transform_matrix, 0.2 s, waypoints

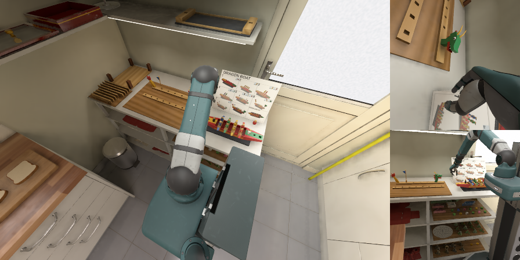R 184 -679 931, -38 -21 -90, 71 -70 -14, 14, tips 15 27 124, 15 67 126, 6 44 74. Base. Head -65 55. Camera -29 107 1671, 24 -52 -82, -91 -42 0
matrix: 0.596 0.706 -0.383 0.184 0.686 -0.695 -0.213 -0.679 -0.417 -0.136 -0.899 0.931; gripper: 0.014; thumb: 0.015 0.027 0.124; index: 0.015 0.067 0.126; middle: 0.006 0.044 0.074
base: 0.000 0.000 0.000
head: -1.134 0.961

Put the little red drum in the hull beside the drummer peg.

matrix: 0.637 0.662 -0.396 0.094 0.649 -0.737 -0.189 -0.678 -0.417 -0.136 -0.899 0.927; thumb: 0.015 0.026 0.124; middle: 0.006 0.044 0.075
